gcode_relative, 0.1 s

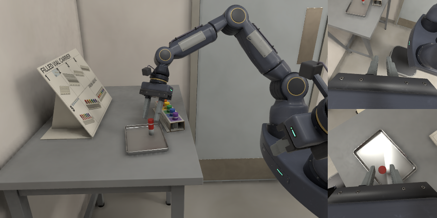R 600 -97 76, 23 44 -87, 88 -47 0, 38. L 324 318 186, 17 -65 -74, -97 -26 0, 20. Base. Camera 562 744 448, -1 -93 -38, -100 2 -2

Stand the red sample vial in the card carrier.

T1 G91 G1 X0.1 Y-0.1 Z-2.6 A0.0 B0.0 C0.0 S18.5
